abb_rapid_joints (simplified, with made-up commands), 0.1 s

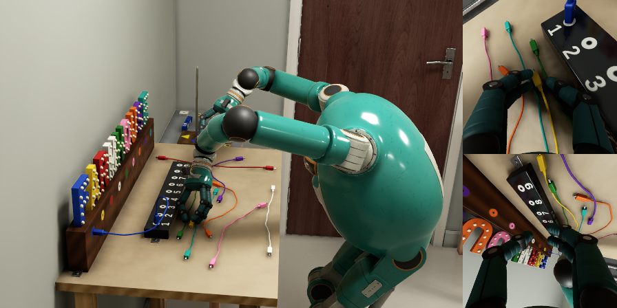R joints 99 68 -48 129 72 -70 -75, 508 -51 1001, 52 48 -71, -85 41 -35, 22, tips 0 -20 146, 12 19 146, -12 19 147. L joints 132 53 -115 105 -95 98 42, 513 272 871, 10 70 -71, 86 -42 -29, 21, tips 0 19 145, 12 -19 147, -12 -19 146. Torso joints 383. Base. Camera 277 1858 1744, 7 -92 -39, -100 -9 3
T_ROB_R: MoveAbsJ [98.6,68.2,-47.8,129.0,71.6,-70.2,-75.2], v10, fine, tool0;
T_ROB_R: g_MoveTo 21.9;
T_ROB_R: Set_thumb [0.0,-19.9,145.6];
T_ROB_R: Set_index [11.5,18.9,146.4];
T_ROB_R: Set_middle [-11.5,19.4,146.8];
T_ROB_L: MoveAbsJ [132.1,52.6,-115.2,104.8,-94.5,98.2,42.0], v10, fine, tool0;
T_ROB_L: g_MoveTo 20.6;
T_ROB_L: Set_thumb [0.0,18.6,144.9];
T_ROB_L: Set_index [11.5,-18.7,146.9];
T_ROB_L: Set_middle [-11.5,-19.4,146.5];
Set_torso [383.0];
Set_base [0.0,0.0,0.0];

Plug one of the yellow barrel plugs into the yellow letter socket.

T_ROB_R: MoveAbsJ [98.6,68.2,-47.8,128.9,71.7,-70.2,-75.2], v10, fine, tool0;
T_ROB_R: g_MoveTo 22.5;
T_ROB_R: Set_thumb [0.0,-20.2,145.6];
T_ROB_R: Set_index [11.5,19.0,146.3];
T_ROB_R: Set_middle [-11.5,19.8,146.4];
T_ROB_L: MoveAbsJ [132.0,52.7,-115.3,104.7,-94.4,98.2,41.8], v10, fine, tool0;
T_ROB_L: g_MoveTo 12.3;
T_ROB_L: Set_thumb [0.0,14.6,145.9];
T_ROB_L: Set_index [11.5,-12.7,146.9];
T_ROB_L: Set_middle [-11.5,-14.4,146.5];
Set_base [0.2,0.0,0.0];
